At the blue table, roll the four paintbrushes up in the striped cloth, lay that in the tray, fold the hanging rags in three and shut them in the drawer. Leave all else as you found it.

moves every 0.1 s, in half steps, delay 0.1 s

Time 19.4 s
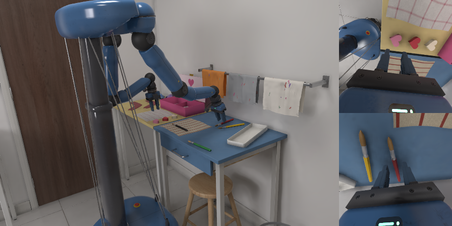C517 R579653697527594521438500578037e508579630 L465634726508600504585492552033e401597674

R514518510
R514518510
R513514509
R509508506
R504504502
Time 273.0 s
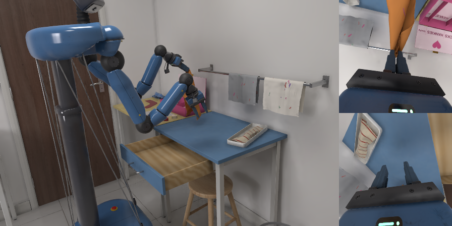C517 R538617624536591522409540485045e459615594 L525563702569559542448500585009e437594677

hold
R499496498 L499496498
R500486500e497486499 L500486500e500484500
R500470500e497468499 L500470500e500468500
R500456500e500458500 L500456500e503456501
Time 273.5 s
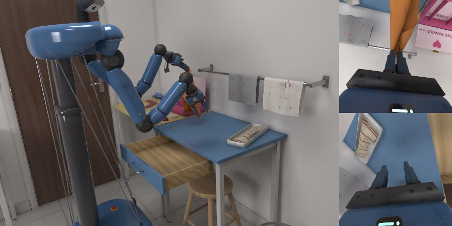C517 R538614624536591522409540485045e459614594 L525561702569559542448500585009e437592677

R497448499e506456501 L497448499e506452501
R497450499e504458502 L497450499e506454501
R500458500e501460502 L500458500e503458501
R501464502e497462499 L500464500e498462501
R500474500e492464498 L500474500e493468500
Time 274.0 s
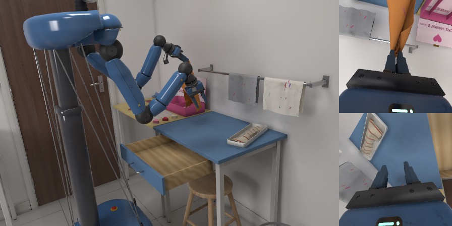C517 R538600624536591522409540485045e459600594 L525547702569559542448500585009e438578677

hold
hold
hold
hold
hold
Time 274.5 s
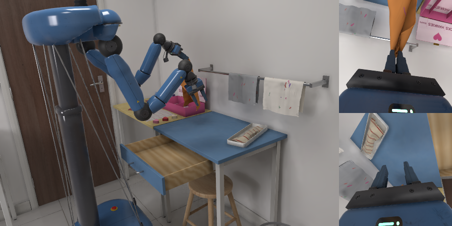C517 R538599624536591522409540485045e458598594 L525546702569559542448500585009e437576677

R500498500
hold
hold
hold
hold
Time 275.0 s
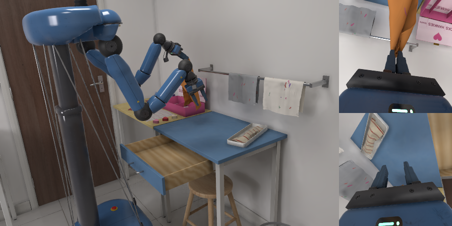C517 R538599624536591522409540485045e459598594 L524546702569559542448500585009e437576677

hold
hold
hold
hold
hold
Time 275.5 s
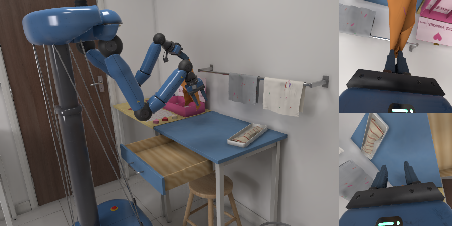C517 R538599624536591522409540485045e459598594 L525546702569559542448500585009e437576677

hold
R485510517507510493500
R470522531518520487500
R464524537522522486500
R464522537522522486500
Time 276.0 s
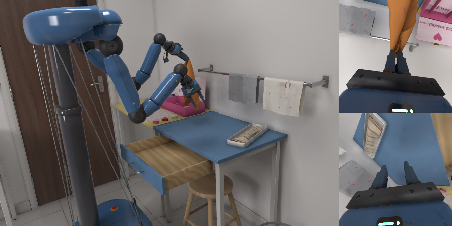C517 R534603629544586526411546497045e451600593 L525546702569559542448500585009e437576677

R466522536520522487500
R469522536521520489500
R470522538524518489500
R470520538524516489500
R470518538522514491500
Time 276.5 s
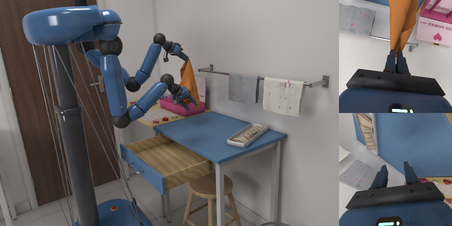C517 R524609640560573534420553527045e427603584 L525546702569559542448500585009e437576677

R471516540522514491500
R472516539523512492500
R474514540523508492500
R475512539522506493500
R478512540523508495503
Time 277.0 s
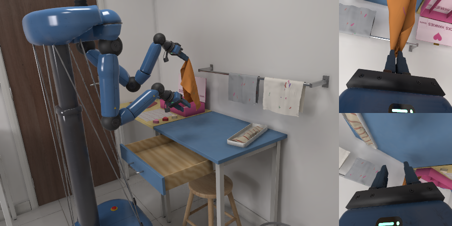C517 R516614651569560542427551547045e419602576 L525546702569559542448500585009e437576677

R478510540526508496500
R476510541526506496500
R476510541525504494500
R478510540526504496500
R478508540528504496500
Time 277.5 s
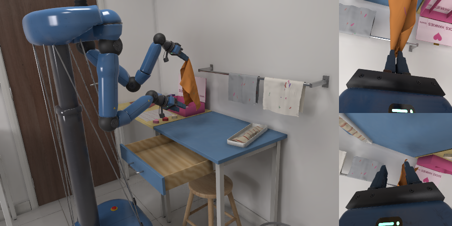C517 R510616661573547549432542561048e417601572 L524546702569559542448500585009e437576677

R479508542528504496500
R481508541528502496500
R481508541528502496500
R481506541529502498500
R482504542531500500500
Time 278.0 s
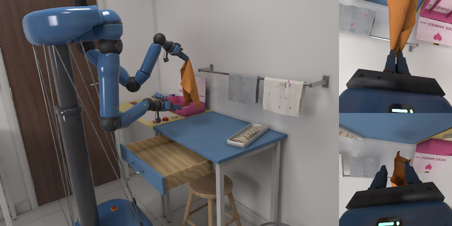C517 R505619673576530557436525572048e420601570 L525546702569559542448500585009e437576677

R482504542531498500500
R482504542531498497503
R485502543531498497500
R488500541529498498500
R492500524519498500500
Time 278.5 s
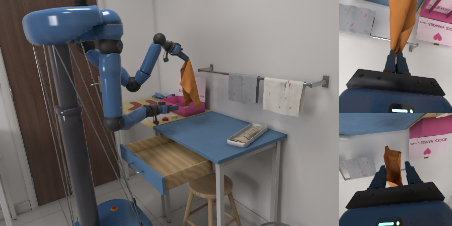C517 R499620686576509565435503576051e425602575 L525546702569559542448500585009e437576677

hold
hold
hold
hold
R500500500
